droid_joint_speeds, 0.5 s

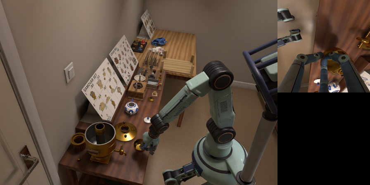R joints 1 3 132 -22 25 59, 356 -49 79, 16 -17 -97, 74 -63 23, 0, tips 0 -10 144, 6 4 142, -4 4 142. Torso joints 144. Base. Camera 580 656 1039, -17 -78 -61, -98 17 6

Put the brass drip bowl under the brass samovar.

[-0.33, 0.26, -0.18, -0.24, 0.01, 0.45, 0.88, 0.000, 0.000, 0.000, 0.000, 0.000, 0.000, 0.000, 0.000, 0.000, 0.000, 0.000, 0.000, 0.000]
